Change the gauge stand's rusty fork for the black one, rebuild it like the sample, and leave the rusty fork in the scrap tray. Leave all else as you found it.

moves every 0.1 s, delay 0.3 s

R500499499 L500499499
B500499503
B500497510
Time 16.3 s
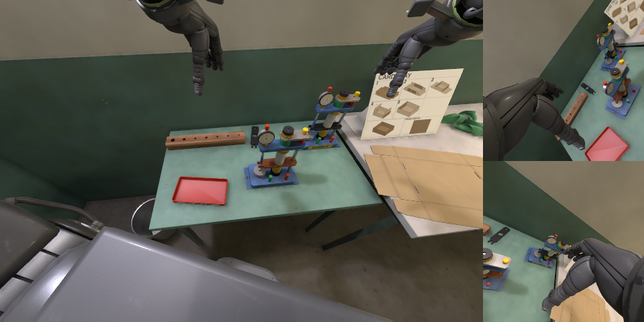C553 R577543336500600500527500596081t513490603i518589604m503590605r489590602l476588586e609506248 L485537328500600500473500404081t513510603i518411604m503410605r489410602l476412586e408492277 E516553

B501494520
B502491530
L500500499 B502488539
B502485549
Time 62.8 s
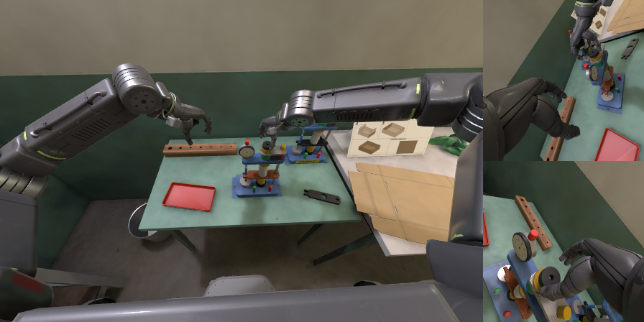C550 R524600360500600500455500589059t521496604i520568606m505568606r492534555l482532550e593530299 L468581344500600500438500421056t513495605i520427605m505427605r492467555l482467550e393560288 E497550

R480499492t505516501
R484499483t512515501e494496502
R491499478t517509501e501496498
R499499476e506496495
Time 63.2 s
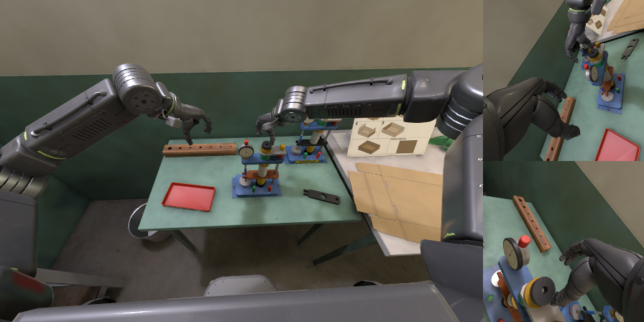C550 R520600362500600500455500589052t500504603i520568606m505568606r492534555l482532550e588530301 L468581343500600500438500421056t513495605i520427605m505427605r492467555l482467550e392560287 E497550

R509500480t516490502
R518501488t508485503
R521501493t502485502
R518502492t498489501
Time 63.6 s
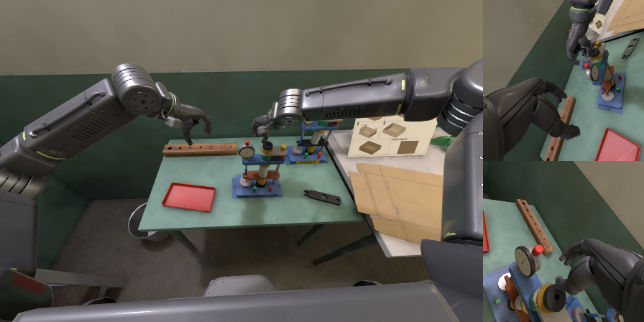C550 R518599356500600500455500589033t519523602i520568606m505568606r492534555l482532550e592528300 L468581343500600500438500421056t513495605i520427605m505427605r492467555l482467550e394560287 E497550

R511502490t494493501
Rt493498501
Rt493502500
R500499497t495504500
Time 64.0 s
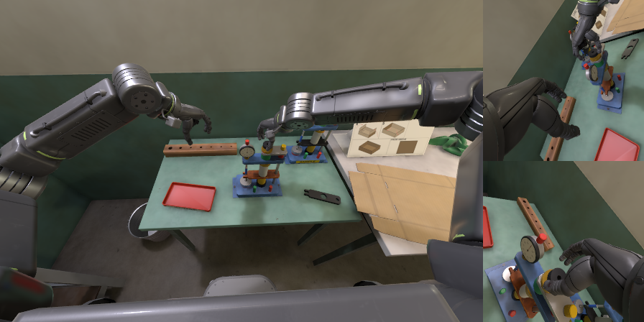C550 R523600354500600500455500589048t521508604i520568606m505568606r492534555l482532550e595529297 L468581343500600500438500421056t513495605i520427605m505427605r492467555l482467550e393560287 E497550

hold
hold
hold
Rt499502500i500497500m500497500
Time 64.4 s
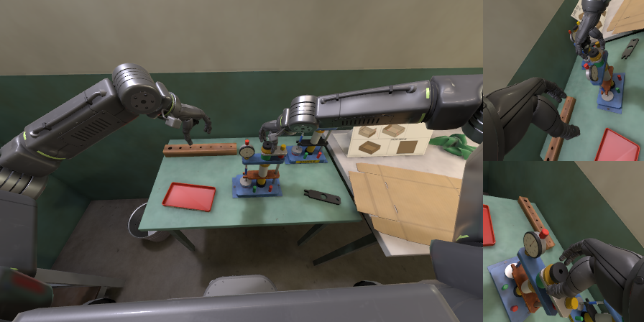C550 R524600353500600500455500589047t513509605i520568606m505568606r492534555l482532550e596529297 L468581343500600500438500421056t513495605i520427605m505427605r492467555l482467550e393560287 E497550

Rt500504500i500495500m500495500
Ri500495500m500494500
Rt500504500i500494500m500494500
Rt500505500i500494500m500494500
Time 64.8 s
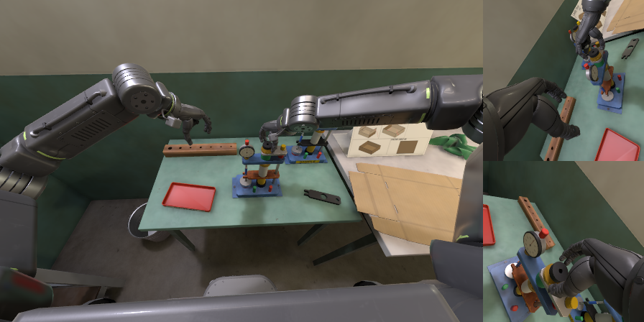C550 R524600353500600500455500589044t513510605i520567606m505567606r492534555l482532550e596529296 L468581343500600500438500421056t513495605i520427605m505427605r492467555l482467550e393560287 E497550

Rt500505500i500494500m500494500
Rt500505500i500499500m500494500
Rt500502499i500498499m500498499
Rt500509498i499494499m500496498r500500499
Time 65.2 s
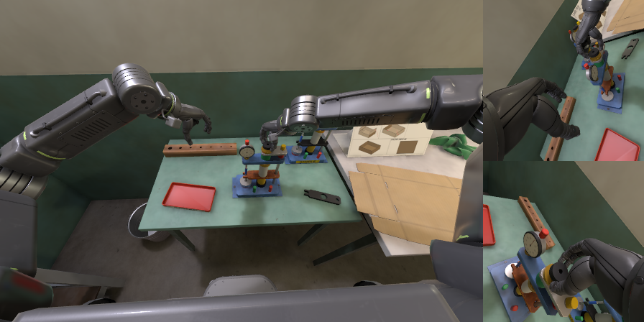C550 R524600353500600500455500589032t513516605i520561606m505560606r492534555l482532550e596529296 L468581343500600500438500421056t513495605i520427605m505427605r492467555l482467550e393560287 E497550

Rt501514497i499491498m500493497r500500497l501500498
hold
Rl501500498
Rr500500498l501500498
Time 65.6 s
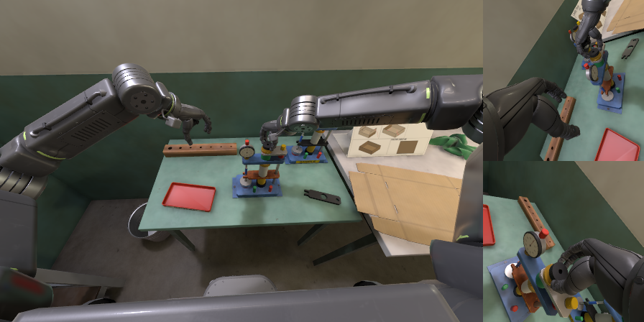C550 R524600353500600500455500589029t513517604i520559606m505558605r492534554l482532549e596529296 L468581343500600500438500421056t513495605i520427605m505427605r492467555l482467550e393560287 E497550

Rt501513497r500500498
Rt501514497r500500498l500500498
Rr500500498l500500498
Ri499491498m500493497r500500498
Rt501514497r500500498l500501498
R500499498500498500500t501515497r500501498
R500499498500489500500m499492498
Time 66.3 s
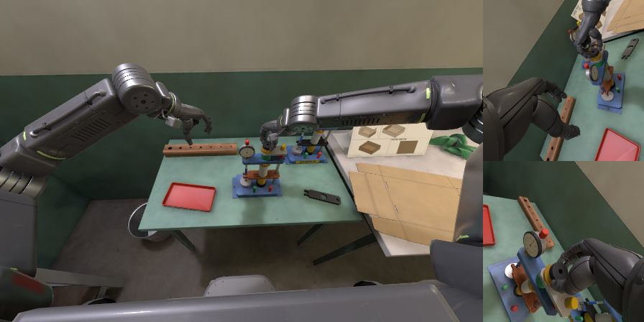C550 R524600353500600500455500589028t513518604i520559606m505558605r492534550l483533545e596529296 L468581343500600500438500421056t513495605i520427605m505427605r492467555l482467550e393560287 E497550

R500499498499477500500t502516496l500501499e507509498
R501499498499463500500m500492497r500501499
R501499499500452500500t502517495i498490497m500491496e512532500
R501499499501451501500t502516496i498489497l500501500
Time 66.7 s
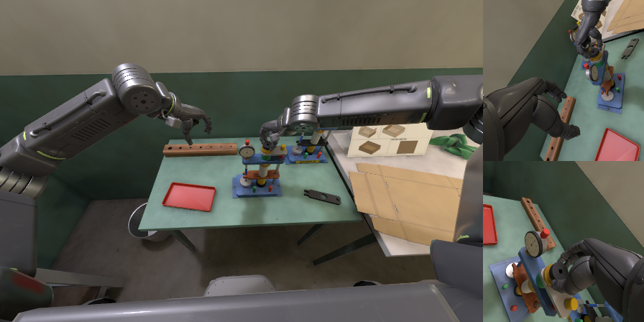C550 R524600352500600500446501584028t513518604i521559606m505558605r492535548l482534543e597530296 L468581343500600500438500421056t513495605i520427605m505427605r492467555l482467550e393560287 E497550

R500499498501456502500m500490497r499501499
R500497498500469502500m500491497
R501496498500483501500
R501495498
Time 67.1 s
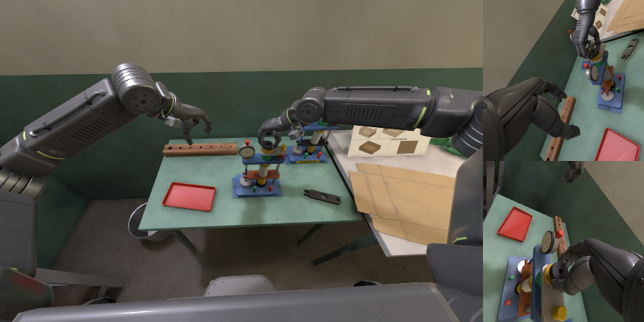C550 R524600352501600500411501545028t514519604i520559605m505558605r492536547l482535543e600539296 L468581343500600500438500421056t513495605i520427605m505427605r492467555l482467550e393560287 E497550

R501495498
R500495498
R501495498
hold
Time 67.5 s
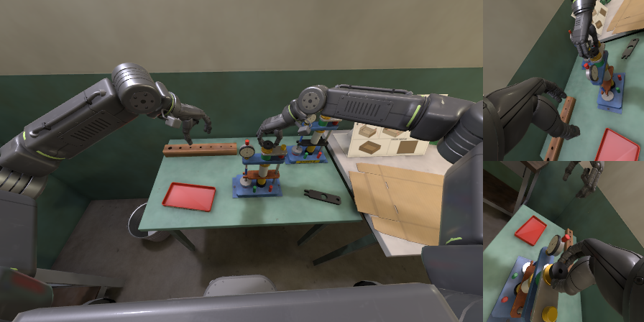C550 R524598352500600500405500531028t514518604i520559605m505558605r491536547l482535543e600542297 L468581343500600500438500421056t513495605i520427605m505427605r492467555l482467550e393560287 E497550

hold
hold
R499499499
R499499499
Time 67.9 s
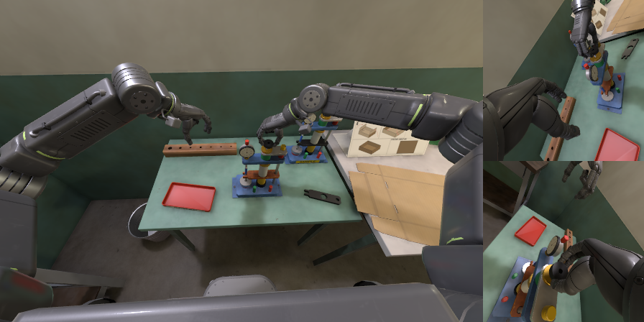C550 R524598352500600500405500531028t514518604i520559605m505558605r491536547l482535543e600542297 L468581343500600500438500421056t513495605i520427605m505427605r492467555l482467550e393560287 E497550

Rt500517496
hold
R500498499
R500494499
R501489498500501500500
